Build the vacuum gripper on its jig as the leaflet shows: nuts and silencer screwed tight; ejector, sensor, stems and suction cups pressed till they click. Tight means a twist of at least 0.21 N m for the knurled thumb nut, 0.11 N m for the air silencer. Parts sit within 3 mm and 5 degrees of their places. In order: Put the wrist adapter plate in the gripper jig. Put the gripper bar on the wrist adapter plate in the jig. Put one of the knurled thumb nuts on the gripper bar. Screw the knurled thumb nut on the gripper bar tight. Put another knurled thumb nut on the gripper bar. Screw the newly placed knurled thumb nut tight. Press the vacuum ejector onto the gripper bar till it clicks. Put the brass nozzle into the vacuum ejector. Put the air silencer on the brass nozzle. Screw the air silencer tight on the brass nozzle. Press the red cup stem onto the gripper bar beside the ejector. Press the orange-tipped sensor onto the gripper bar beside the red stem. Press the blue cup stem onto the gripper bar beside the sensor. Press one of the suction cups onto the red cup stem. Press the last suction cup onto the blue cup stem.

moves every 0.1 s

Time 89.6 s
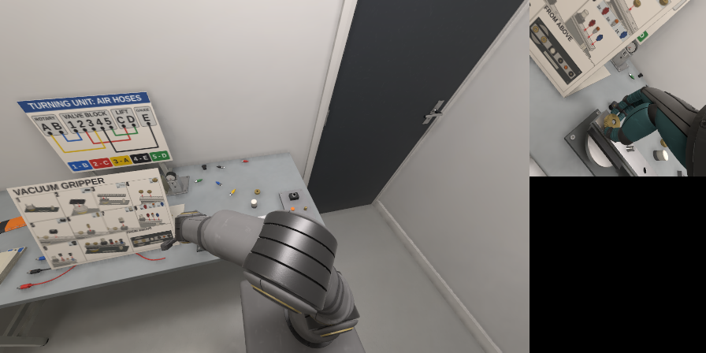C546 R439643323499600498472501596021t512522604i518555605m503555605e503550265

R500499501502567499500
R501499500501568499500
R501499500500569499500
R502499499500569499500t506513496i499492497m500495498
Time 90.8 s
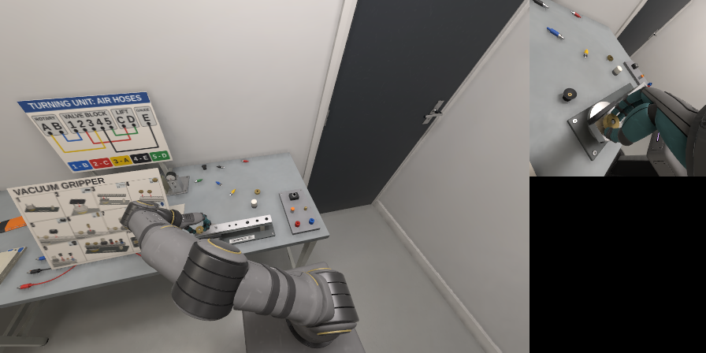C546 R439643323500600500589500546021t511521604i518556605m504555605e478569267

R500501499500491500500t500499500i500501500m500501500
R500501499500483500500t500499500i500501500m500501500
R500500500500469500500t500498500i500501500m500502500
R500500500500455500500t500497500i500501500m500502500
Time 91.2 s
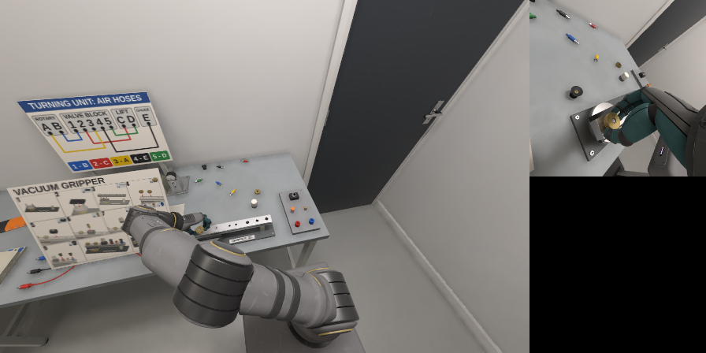C546 R439643323500600500577500564025t511520604i518559605m503557605e481567265

R500499500500445500500t500495500i500504500m500506500
R500500500500444500500t501502501i500501500m500497500
R500500499500457500500t501504501m500495500
R500500499500473500500i500501500
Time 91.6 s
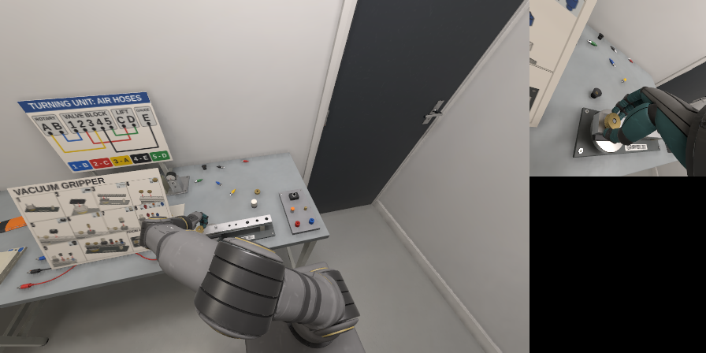C546 R439643322500600500531500595025t512521605i518560605m503557606e491557262

Rt501505500i500501500m500500499
Rt501505500m500500499
hold
Rt501509497i500493499m500495499
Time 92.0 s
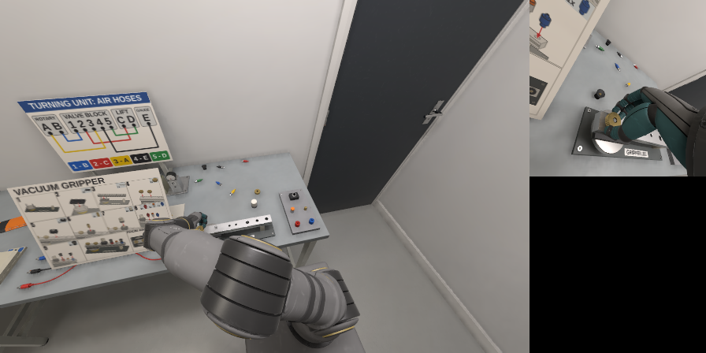C546 R439643322500600500524500597023t512524605i518561605m503558605e493556262

Rt502520493i499486497m501490497
Rt503528487i499481494m501487495
Rt503524490i499485496m501489496
R501499501t502522491i499486496m501489496
Rt502521492i499487496
Rt502519493i499488497m501490497
R501499501500509500500
R501499502500524500500t502520493
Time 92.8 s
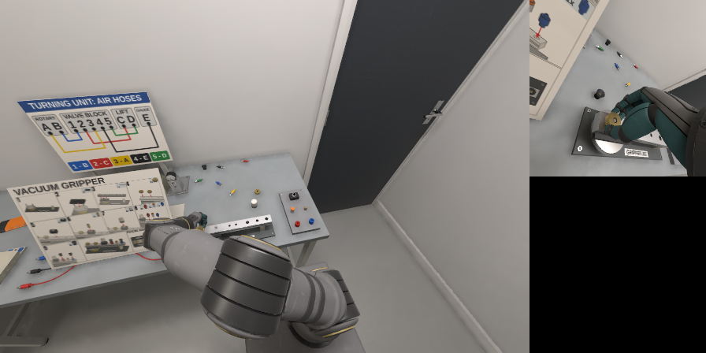C546 R439643322500600500526500597020t513525604i518558605m503557605e493556262

R502499502500538500500
R502500501500547500500
R503500500500550500500t505524491i499487496m500488496
R503500500500551500500t508527489i499486495m500488495
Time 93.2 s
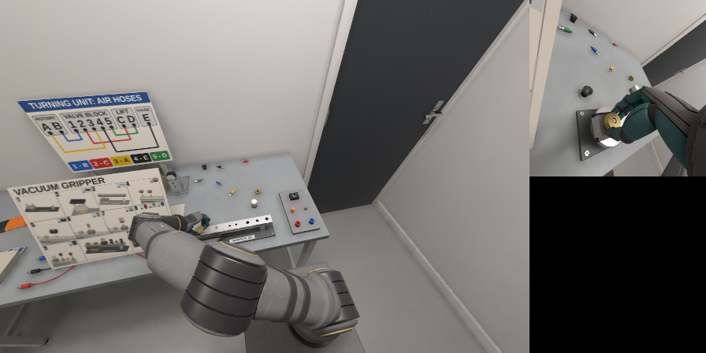C546 R439643323500600500566500575019t507525604i518557605m504556605e484563263

R502500500500543500500t510529487i499484494m500488495
R502499500499528500500t512529487
Rm500492497
Rt513527488i498483494
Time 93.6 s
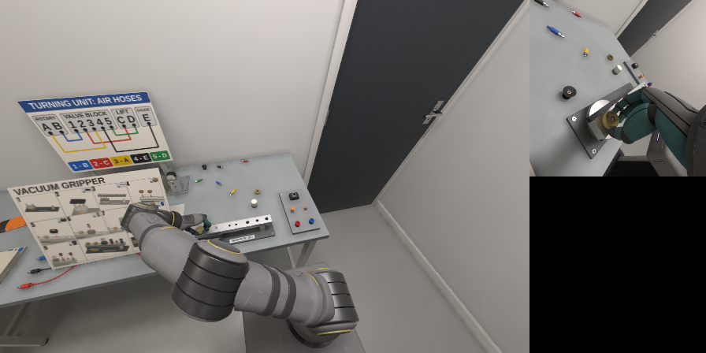C546 R440644322500600500589500545014t506528603i519557605m503552604e478569267

hold
Rt514527488
Rt512521492i499487496m501496498
Rt504507498i500495499m500499499
Rt500499500i500501500m500501500
Rt500499500i500501500m500501500
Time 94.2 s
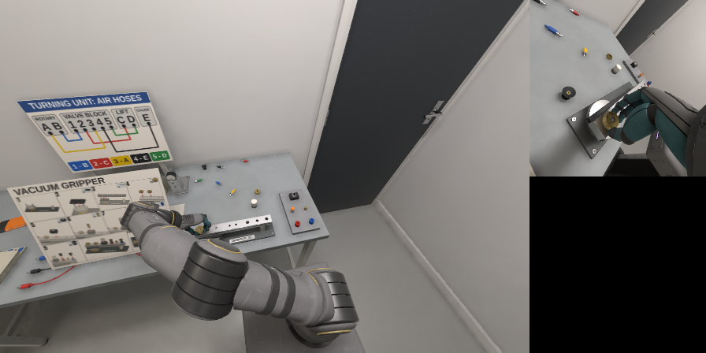C546 R440643322500600500590500544018t504525603i518558605m503553604e478569267

Rt501499500i500502500m500501500
Rt501499500i500502500m500502500
Rt503493500i500506500m500506500
Rt506489501i500507501m500510501
Rt508490501i499504500
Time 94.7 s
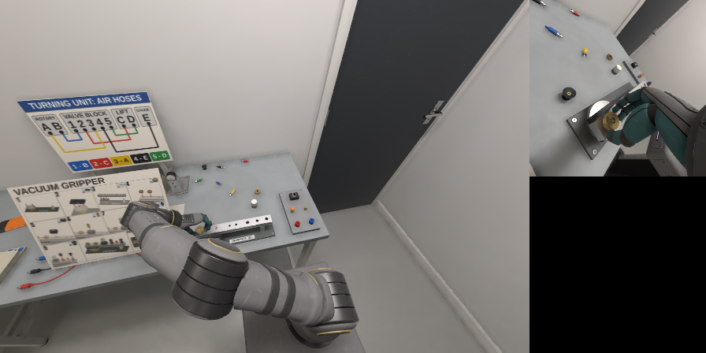C546 R440643322500600500590500544031t507519604i518564605m503559604e478569267

Rt505496501i499500500m501504501
Ri500498500
Ri500498500
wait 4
R501500501
hold
hold
R500500503500498500500
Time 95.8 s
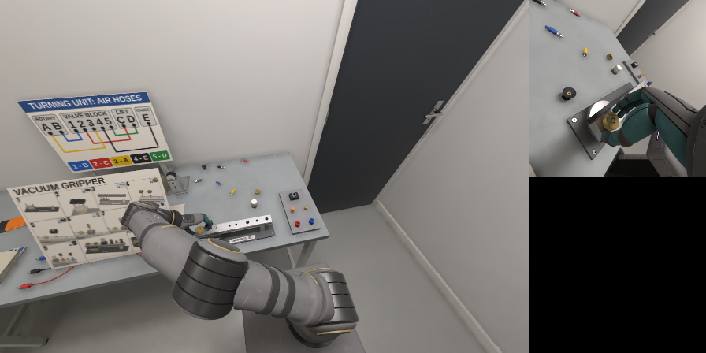C546 R440643322500600500590500545036t512515605i518563605m504563605e478569267

R499499504500496500500
R499499504500490500500
R500499502500483500500
R500499501500469500500
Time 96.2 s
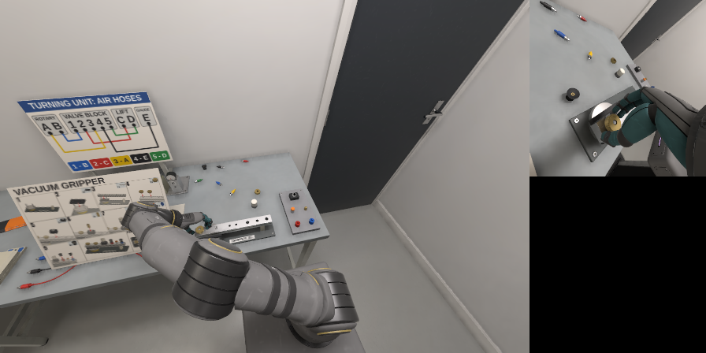C546 R439643323500600500585500552036t512515605i518563605m504563605e479568266

R500499500500455500500
R500499500500445500500
R500500500500444500500t501503500i500497500m500497500e535469488
R500500499500457501500t501505500i500495500m500495500
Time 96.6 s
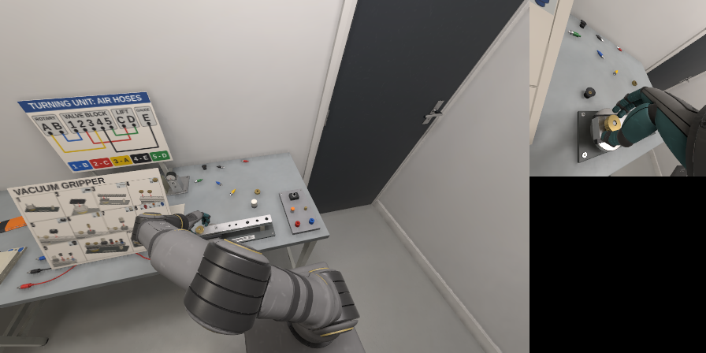C546 R439643324500600500546500589035t512515605i518563605m504563605e488559263

R500500500500474501500t500505500m500495500
R500500500500488500500t500505500i500495500m500495500
R501499501t500504500i500495500m500495500
R501499501500499500500t500500499i500495500m500495500
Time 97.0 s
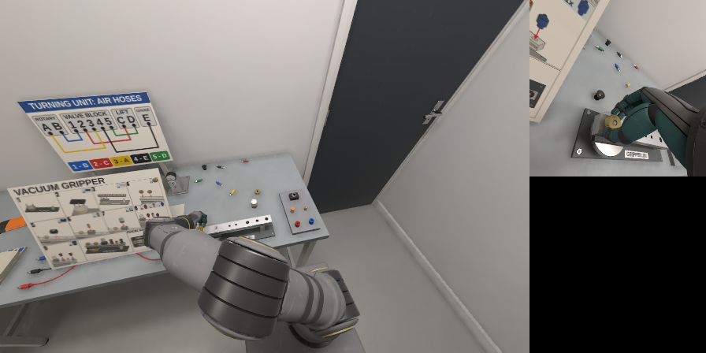C546 R439644323500600500524500597024t513520605i518556605m504557606e492556262

Rt500499500i500495500m500500499
Rt500507499i500497499m500497499
Rt502520495i499491497m500494498
Rt503529490i499485494m500490497
Rt502522493i499488496m500492497
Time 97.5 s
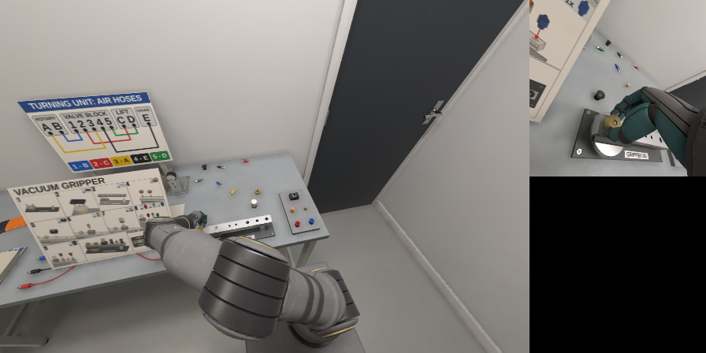C546 R439644323500600500524500597020t513522604i518554605m503555605e492556262

Rt502522493i500487496m500491497
hold
R502499501500509500500
R502499501500524500500
R502500501500539500500t502523492i498487495
R502500501500547500500
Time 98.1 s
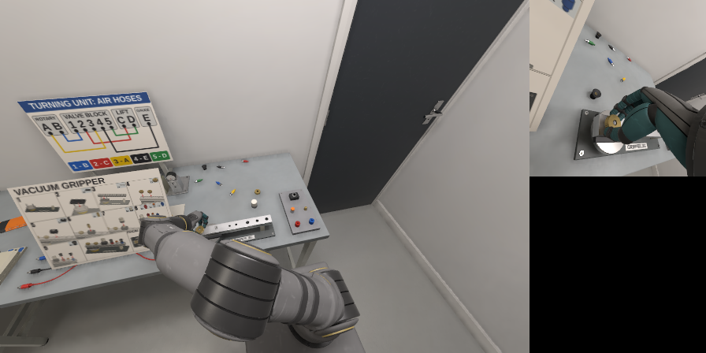C546 R439643323500600500543500590020t511522604i519553605m503555606e489559262

R503500501500550500500t505527490i498485494m501490496
R504500500500551500500t507529488i499484493m501488495
R505499498500543500500t506530488m501487495
R505499497499528499500t508530487m500486494
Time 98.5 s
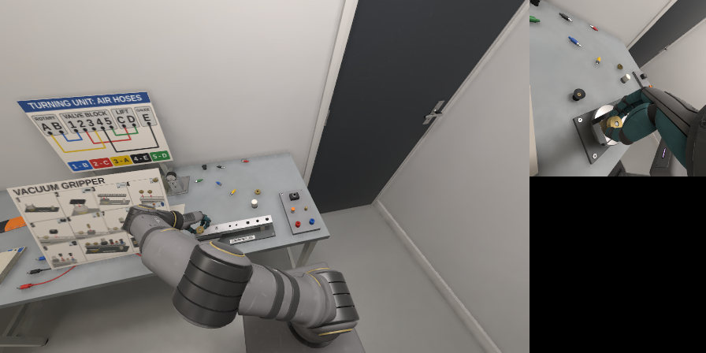C546 R439644324499600501583500555018t509523604i519550604m504557606e480568265

R504499497499514499500i497488495
Rt511530487i497488495
hold
hold
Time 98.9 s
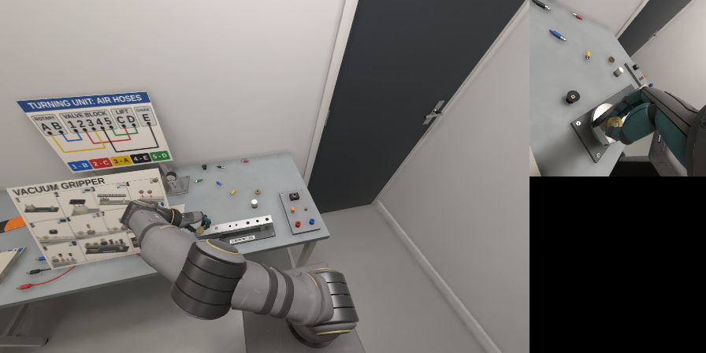C546 R439644324500600500589500545014t515526604i518549604m504557606e478570267

R504499495499495500500t501526488i499487494m500487495
R503499494499490500500t496519491i499486494m500487495
R501498493500485500500t495511495
R501498493500484500500t495511495m501488496
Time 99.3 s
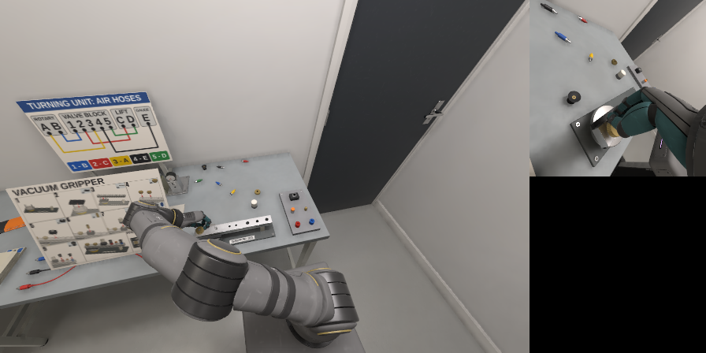C546 R439644324500600500585500552000t522541598i517546603m503552605e479569265

Rt495512495i500486494
R501498493499493500500
hold
R501499493
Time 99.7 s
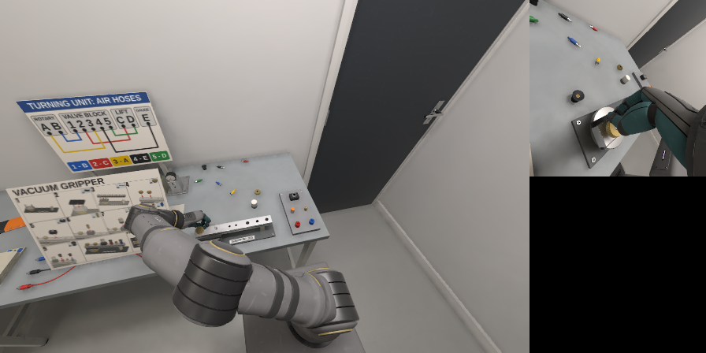C546 R439644324500600500580500560000t522543599i516547604m504552605e480567264

hold
hold
R501492493
R501487493t495509494
R501485493t495501499i500493496m500495497
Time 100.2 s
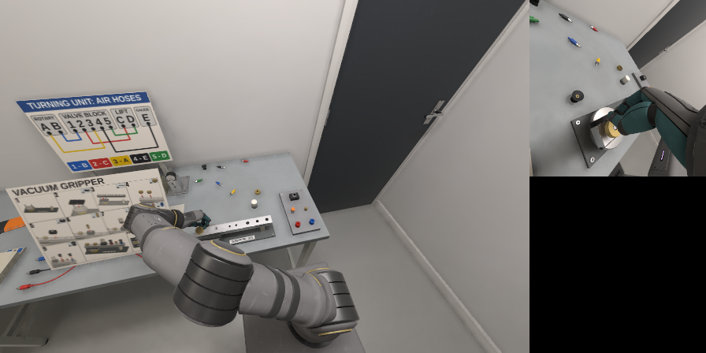C546 R440642324501600500580500561000t521543599i516548604m504551605e481567264

R501486493t492483504i501507500m499505499
Rt492472506i501517502m499512501
Rt494474505i501517502m500515502
Rt497484502i501511501
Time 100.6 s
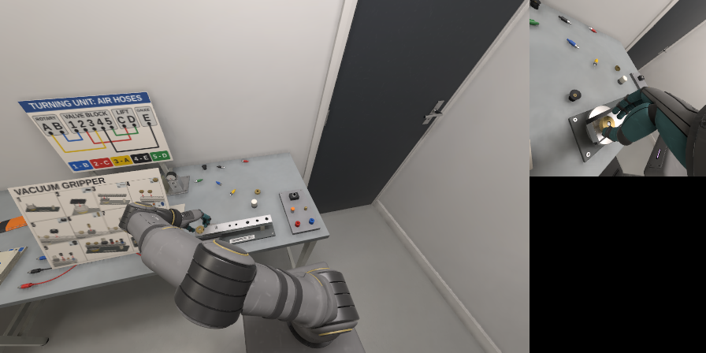C546 R439640323500600500579500561032t514518605i517563605m504562606e482566265

hold
hold
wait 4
Rt500501500i500499500m500499500
R500501500
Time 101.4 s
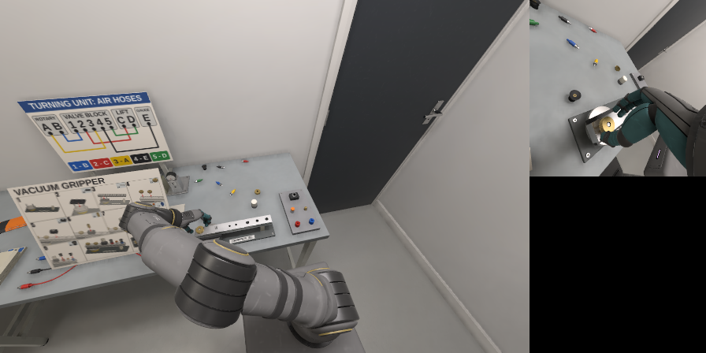C546 R439640323500600500579500561038t513514605i518565605m504565606e482566265

R500507500500499500500
R500514500500496500500t500501500
R500513500500490500500
R501508501500483500500
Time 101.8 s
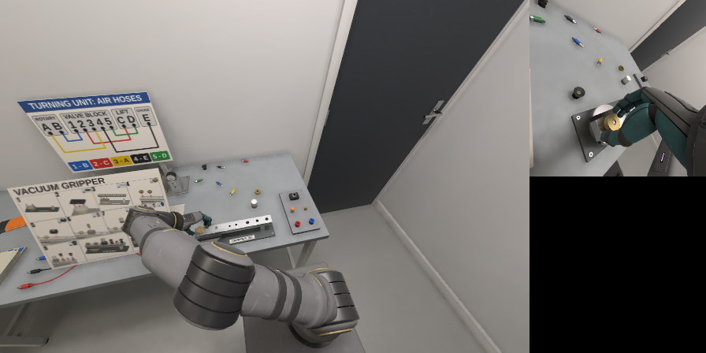C546 R439643323500600500576500566037t513515605i518564605m504564606e481566264

R501502501500473501500
R501500501500463501500
R500500500500456500500
R500500499500455500500t500503500i500497500m500496500
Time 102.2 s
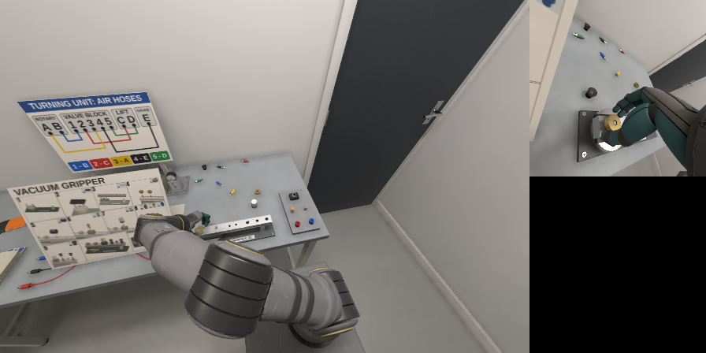C546 R439644323500600500544500590036t513515605i518564605m504564606e487560262

R500500499500465500500t500505500i500495500m500494500
R500499500500479500500t500505500i500495500m500494500
Rt500505500i500495500m500494500
R500499501500497500500t500505500i500495500m500494500
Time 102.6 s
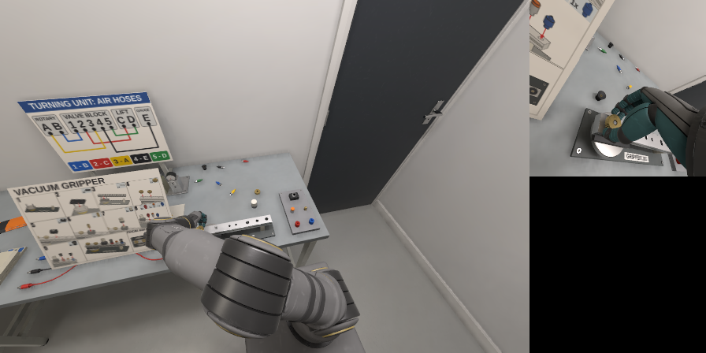C546 R439644323500600500520500598024t513520605i518558605m504557606e493556262

Rt500505500i500495500m500499500
Rt499500500i500494500
Rt500507498i500496499m500495498
Rt501519494i499489496m500491497
Rt502524492i499486495m500490496
Rt502522492
Rt502524491i499485495m500489496
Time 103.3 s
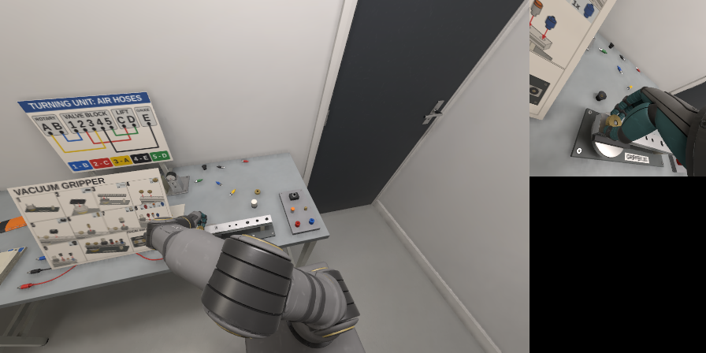C546 R439644323500600500520500598019t514523604i518554605m503556606e493556262

Rt502527489i499484493m500488495
R502499500500507500500t502529488i499482493m501487495
R503499501500520500500
R503499501500532500500
R504499500500540500500
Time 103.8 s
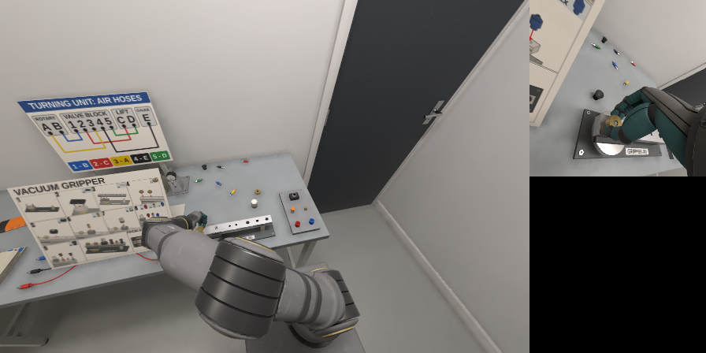C546 R439644323500600500535500594019t512523604i517554605m504556606e490558262

R504500500500543500500
R504500499500544500500
R505500499500537500500t510529488m499485494
R504499498500524500500
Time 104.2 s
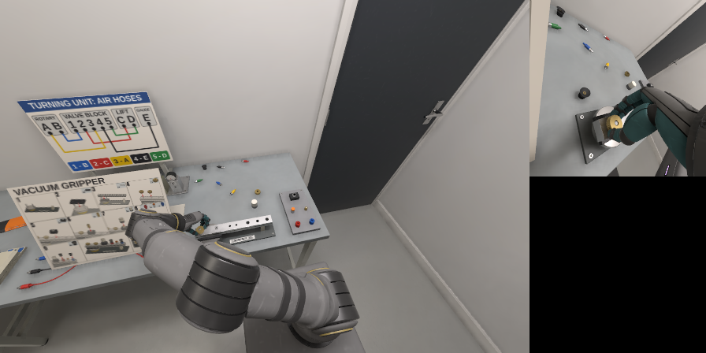C546 R439644323500600501573500569019t505523604i518552605m504557606e483565264

Rt514530488
hold
Rt516530487i499484493
hold
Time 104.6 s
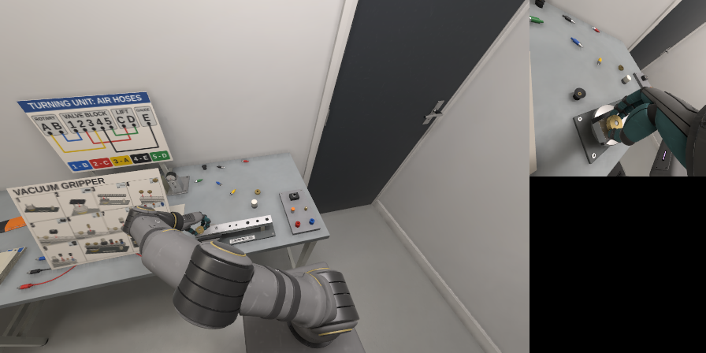C546 R439644323500600501578500562018t505523604i519552605m503556606e481567264

R503499498499501500500t517530487
R503499499499495500500
R503499499499488500500t517530487
R503499499500482500500
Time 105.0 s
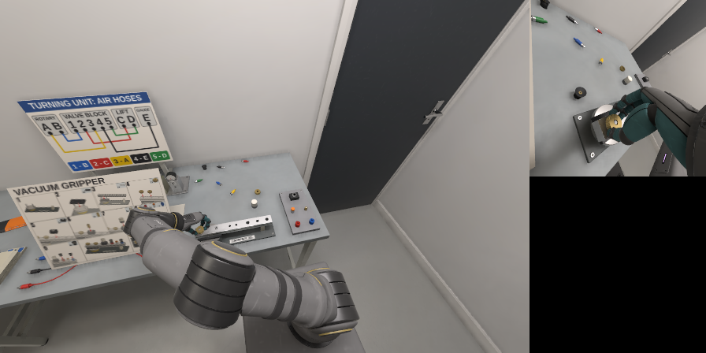C546 R439644323500600500575500566018t507523604i520552605m503556606e482566264

R502499499500480500500
R502500499500485500500
Rt514531486i496482492m501487494
hold
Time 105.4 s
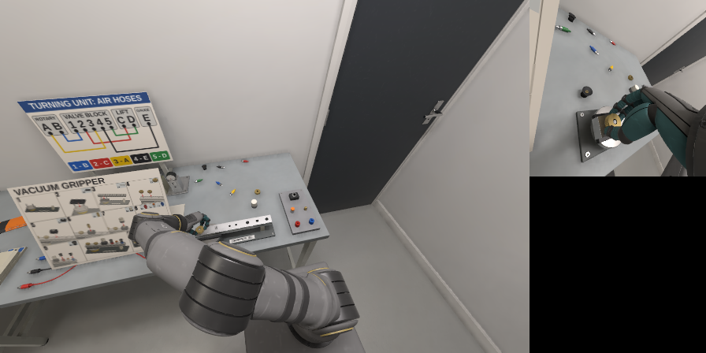C546 R439644323500600500561500579019t513523604i520554605m503555606e485562263

hold
R502499498t499522490
Rt491506498i500487495m501492497
R499495494t492499501
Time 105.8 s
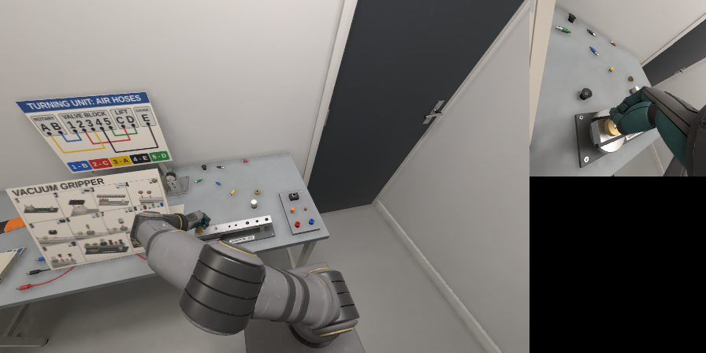C546 R439644324500600500561500579000t523548594i516549603m503550604e485562262

R500488495
R500485495t493496502i500490495m501495497e504497496
R500486495t493485507i501500499m501503499
R499491495t491475508i501511501m500510500
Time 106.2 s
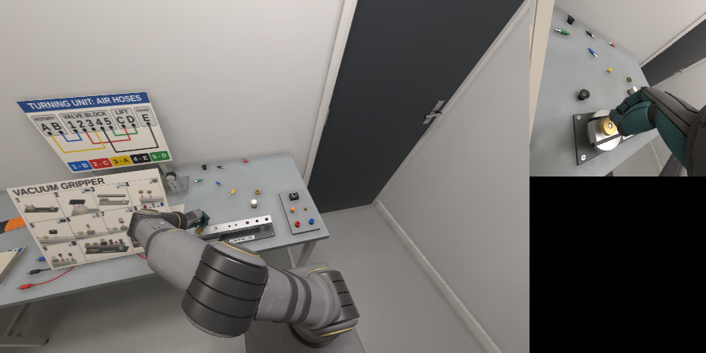C546 R439641323500600500561500579000t522545596i516548603m504551604e486561262

Rt490470508i502517502m500514501
Rt495478504i501514502
Rm500506501
R501499501
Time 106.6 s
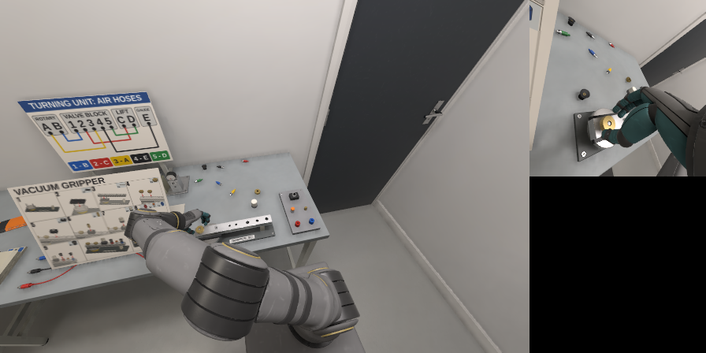C546 R439640323500600500561500579036t513516604i518565605m503565605e486561262

hold
hold
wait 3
R501488501
R501477501
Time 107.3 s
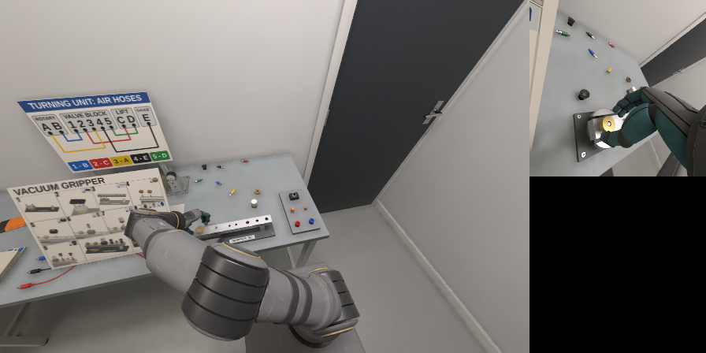C546 R439639323500600500561500579039t513514604i518565605m503565605e486561262

R501466501
R501464501
R501472501
R501484500
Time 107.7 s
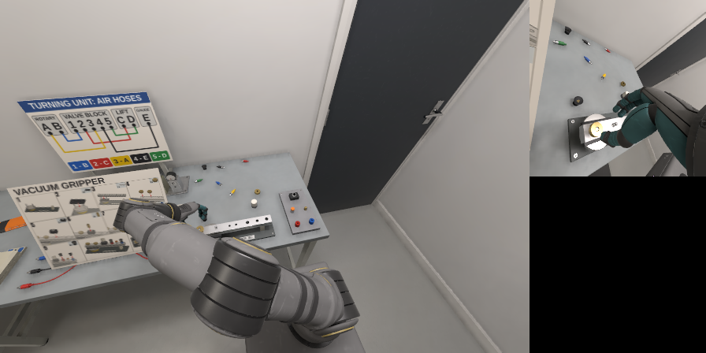C546 R439629323500600500561500579039t513514604i518565605m503565605e490558262

hold
hold
hold
hold
B495506500
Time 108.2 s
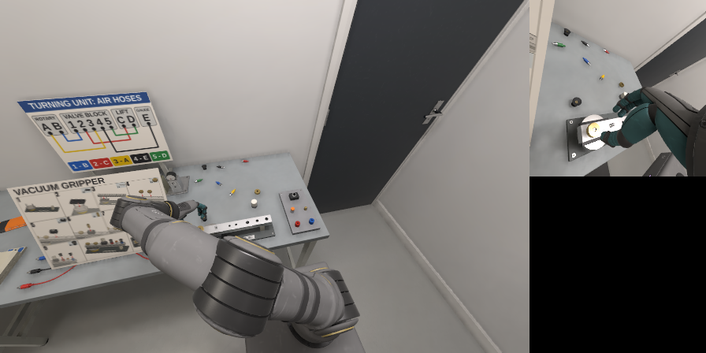C546 R439627323500600500561500579039t513514604i518565605m503565605e490558262

B487515500
B477526501
B468535501
B462542501
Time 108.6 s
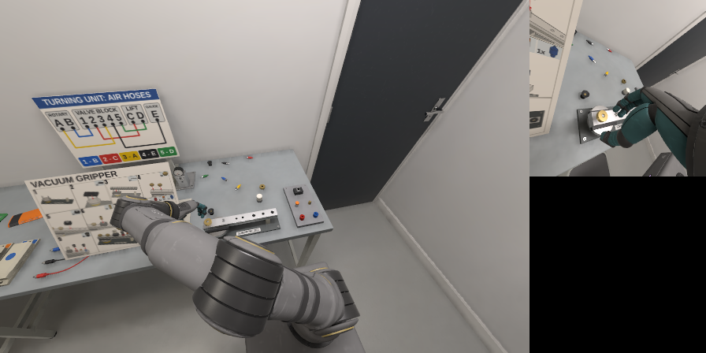C546 R439627323500600500561500579039t513514604i518565605m503565605e490558262

B458546501
B457547501
B459545501
B463541501
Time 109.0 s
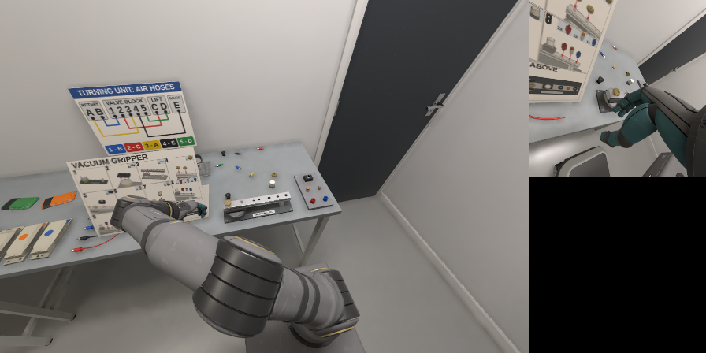C546 R439627323500600500561500579039t513514604i518565605m503565605e491558263

B469534501
B478525501
B488514501
hold
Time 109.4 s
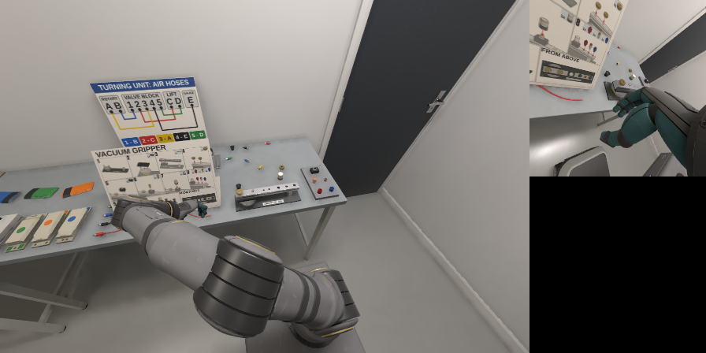C546 R440627323500600500561500579039t513514604i518565605m503565605e491557263

hold
hold
hold
hold
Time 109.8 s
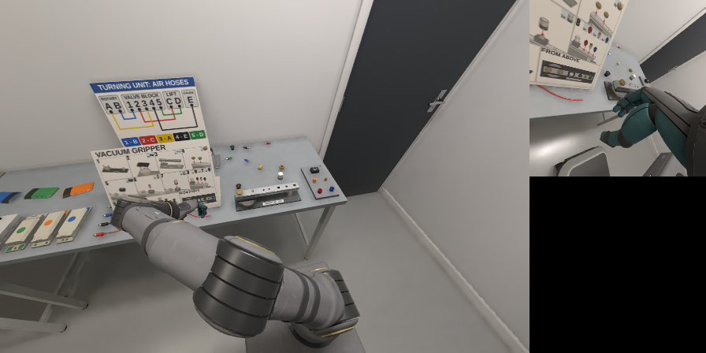C546 R439627323500600500561500579039t513514604i518565605m503565605e490558262

hold
hold
R511500513500496500500
R522500526500493500500
R532499538500490500500
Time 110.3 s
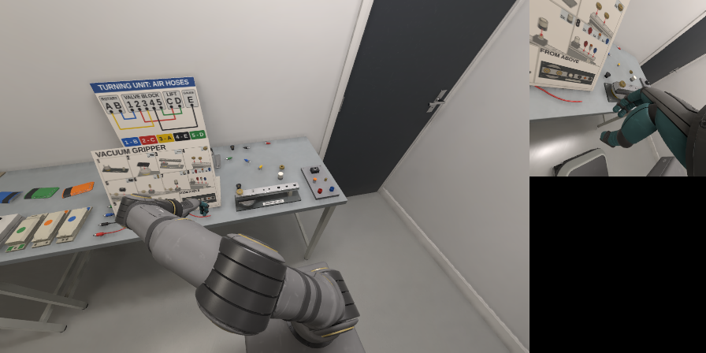C546 R442627326500600500559500581039t513514604i518565605m503565605e492556263

R536499543500489500500
R540499547500487500500
R542500551500486500500
R545500554500485500500
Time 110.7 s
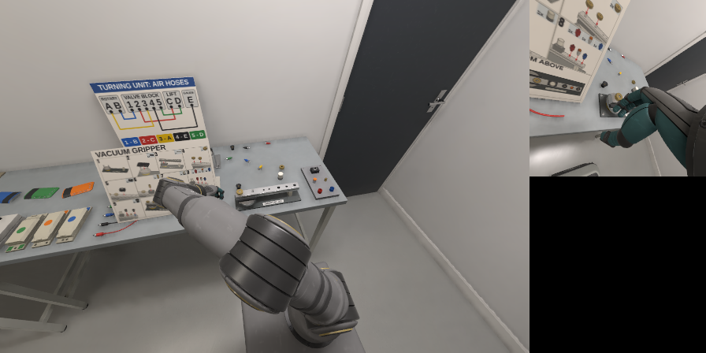C546 R453627340500600500547500588039t513514604i518565605m503565605e499552268

R545500554500485500500
R546499554500485500500
R546499554500485500500
R546499554500485500500
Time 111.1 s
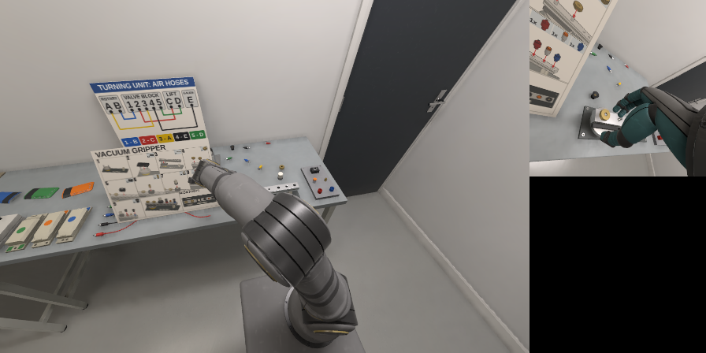C546 R468627358500600499532501595039t513514604i518565605m503565605e504550273

R546500554500485500500
R546500554501485501500
R546500554501485500500
R546499554501485500500
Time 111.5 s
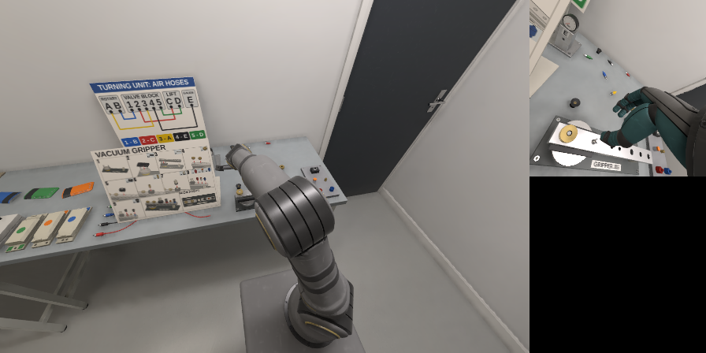C546 R482627375500600499515501599039t513514604i518565605m503565605e508550281

R545499554501485500500
R545499554501485501500
R545500554500485501500
R545500554500485500500
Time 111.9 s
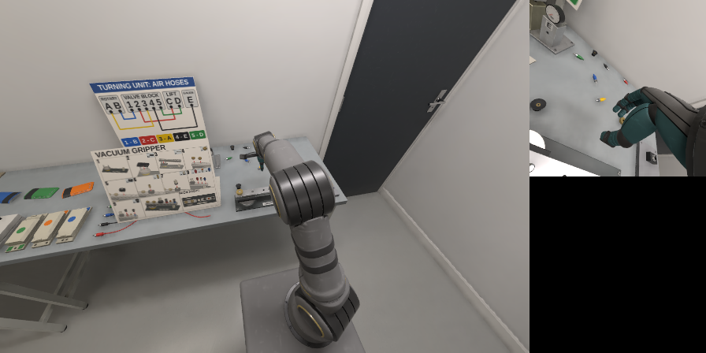C546 R497627392500600499499501600039t513514604i518565605m503565605e513553294

R545500554500485500500
R545500553501485501500
R545501553501485501500
R543508551501486501500
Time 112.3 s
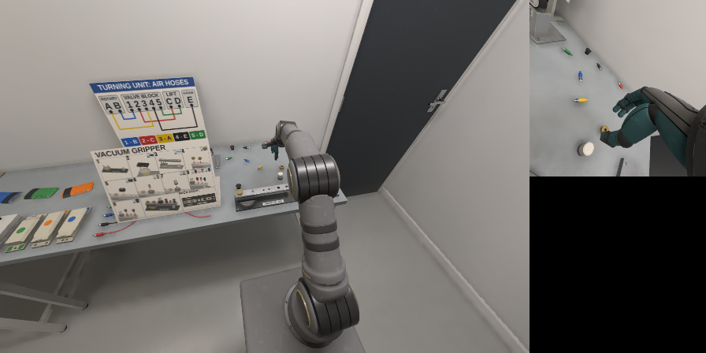C546 R511627410501600499482501598039t513514604i518565605m503565605e522561309

R538517546500487501500
R527533532500490501500
R515545518
R505550507
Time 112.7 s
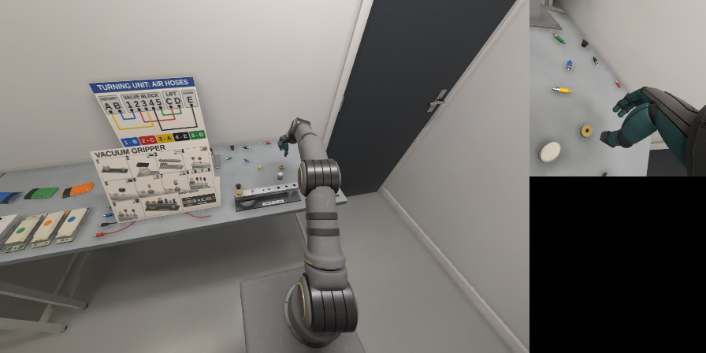C546 R521636422500600499470501595039t513514604i518565605m503565605e530575320

R500548502
R500541500
R499532499
R500520499
